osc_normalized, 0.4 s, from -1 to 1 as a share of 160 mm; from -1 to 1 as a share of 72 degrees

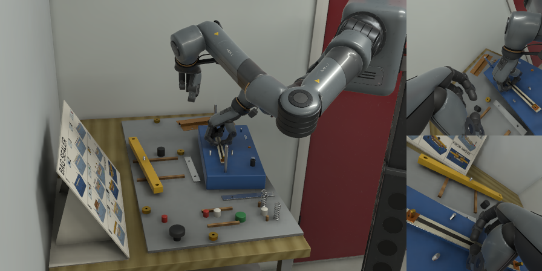R 461 104 72, 1 1 -100, 97 25 1, 0, tips 17 35 107, 25 55 109, 6 44 65, -13 41 59. L 501 251 283, 0 0 -100, -34 94 0, 10, tips 17 -28 108, 26 -65 110, 6 -44 75, -13 -40 66. Base. Camera 7 1547 840, 30 -85 -44, -94 -35 3

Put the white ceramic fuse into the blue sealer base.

[0.000, 0.000, 0.000, 0.000, 0.000, 0.000, 0.90, 0.000, -0.024, 0.000, 0.007, 0.032, 0.000, 0.000, -0.001, 0.045, 0.000, -0.005, 0.040, 0.000, 0.000, 0.000, 0.000, 0.000, 0.000, 0.80, 0.000, 0.000, 0.000, 0.000, 0.000, 0.000, 0.000, 0.000, 0.000, 0.000, 0.000, 0.000, 0.000, 0.000, 0.000]
